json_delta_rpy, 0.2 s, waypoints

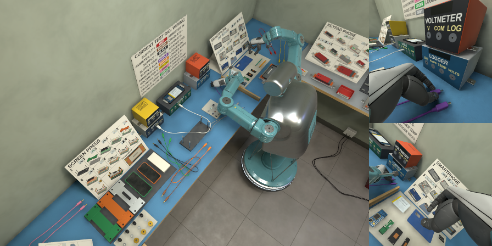R 470 -309 221, 0 4 -100, 100 -7 0, 11, tips 15 28 124, 15 65 125, 6 44 75. L 647 -79 16, 54 -35 -77, -54 -84 0, 0, tips 15 -36 124, 17 -57 126, 6 -44 68. Base. Camera 186 1122 1474, 27 -46 -85, -86 -50 -1

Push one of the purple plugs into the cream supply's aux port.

{"right": {"position": {"x": -0.2, "y": 0.2, "z": -0.1}, "grip": 0.12, "thumb": {"thumb_x": -0.3, "thumb_y": -0.7, "thumb_z": 0.1}, "index": {"index_x": -0.8, "index_y": 0.2, "index_z": 0.3}, "middle": {"middle_x": -0.1, "middle_y": -0.1, "middle_z": 0.0}}, "left": {"position": {"x": -4.6, "y": -0.6, "z": 18.1}, "rotation": {"roll": -0.4, "pitch": -0.3, "yaw": -1.5}, "thumb": {"thumb_x": 1.0, "thumb_y": -8.1, "thumb_z": -2.0}, "index": {"index_x": 1.2, "index_y": 8.1, "index_z": -2.2}, "middle": {"middle_x": 0.0, "middle_y": 0.0, "middle_z": -2.3}}}
